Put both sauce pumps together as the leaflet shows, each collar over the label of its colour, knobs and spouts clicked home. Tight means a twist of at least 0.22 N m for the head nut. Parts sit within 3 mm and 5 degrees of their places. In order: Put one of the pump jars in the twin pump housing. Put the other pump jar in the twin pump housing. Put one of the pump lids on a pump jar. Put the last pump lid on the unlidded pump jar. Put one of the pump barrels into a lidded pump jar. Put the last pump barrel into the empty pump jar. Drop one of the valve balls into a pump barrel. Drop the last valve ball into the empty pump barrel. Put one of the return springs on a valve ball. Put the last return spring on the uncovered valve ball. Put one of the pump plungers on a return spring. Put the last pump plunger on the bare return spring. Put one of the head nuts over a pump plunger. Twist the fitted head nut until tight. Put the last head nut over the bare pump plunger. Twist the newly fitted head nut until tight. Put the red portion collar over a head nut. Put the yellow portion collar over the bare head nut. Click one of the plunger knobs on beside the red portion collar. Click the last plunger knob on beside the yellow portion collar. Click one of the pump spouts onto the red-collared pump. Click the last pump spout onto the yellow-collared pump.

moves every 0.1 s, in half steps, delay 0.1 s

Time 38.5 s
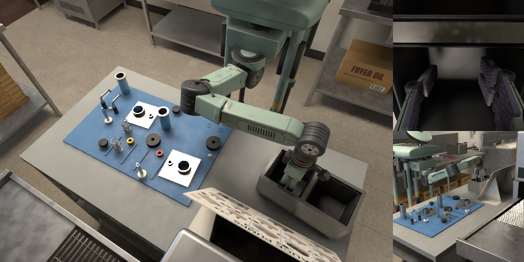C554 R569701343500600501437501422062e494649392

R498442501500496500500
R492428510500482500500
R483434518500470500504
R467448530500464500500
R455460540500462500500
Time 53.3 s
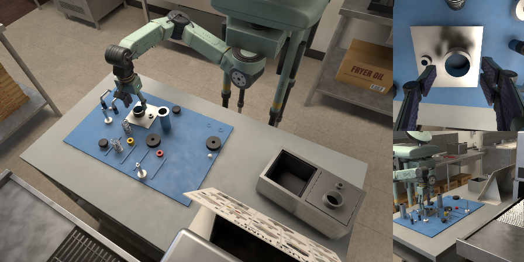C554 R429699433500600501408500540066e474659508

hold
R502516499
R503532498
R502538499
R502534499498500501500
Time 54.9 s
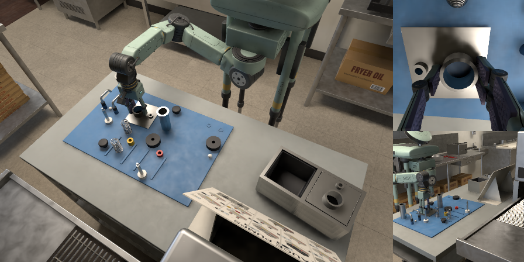C554 R430707433500600500408500540050e474663510

hold
hold
R500484500
R500468500
R500458500
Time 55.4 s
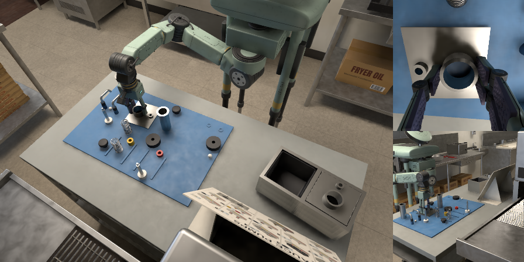C554 R430707433500600500408500540050e474662510

R500460500
R500474500
hold
hold
hold
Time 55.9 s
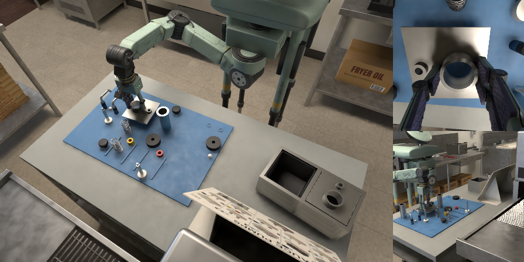C554 R430699433499600500408500540049e474659509

R502470499497494507500
R505440497497488514500
R517414489497484517500
R529406478497480514500
R544412468499480506500
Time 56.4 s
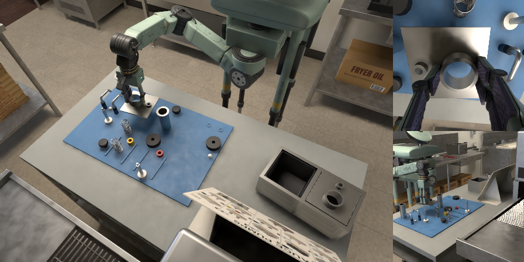C554 R432686431490599497405491531050e477654510

R558422461500480500500
R571434452500478500500e489480469
R578446447500478500500e477496462
R584458443500478500500e475496456
R584468443501478497500e476494454
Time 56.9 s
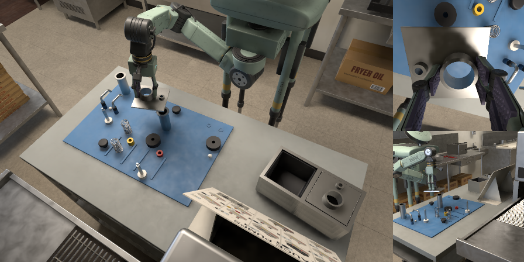C554 R449668419488599495401489512050e476647503

R589476439499478498500e473498446
R590482437499478498500e476492444
R588488441499478498500e476494439
R589490439498478497500e478492435
R591494438498478497500
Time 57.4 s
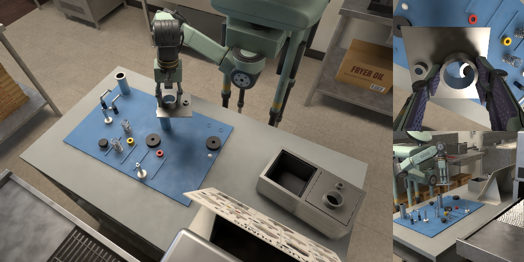C554 R473663403490599493401489492050e469645489

R589496439499480498500
R591500438499478498500
R591502438498478497500
R590504437498478497500e493490415
R588504441498478497500e498492412
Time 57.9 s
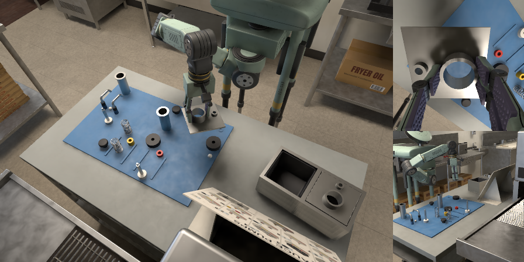C554 R497663387493599490404491472050e468639471

R587508439498478497500
R589508439499478498500
R591510438499478498500e509502395
R588510438498480497500e511512391
R587514439499480496500e522506401
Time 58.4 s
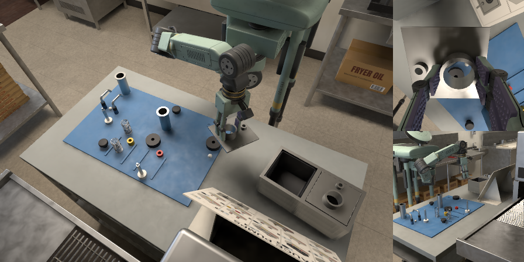C554 R521666370496599488412491453050e469636446

R589512439499478498500e528514392
R589514439499478498500e534518393
R588518438499478498500
R588518438499478498500
R588518441499478498500e555514410
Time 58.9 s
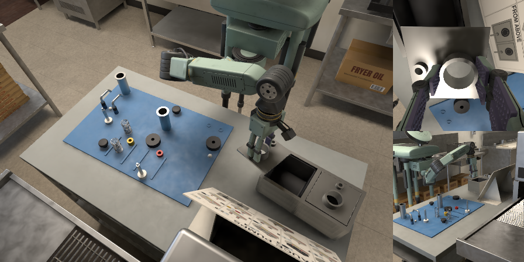C554 R545671354500599489423493437050e477639418

R582520442502480499500e556532404
R575522447507482500500e561528415
R563522457513484501500
R549518469513488501500
R530514480510492500500
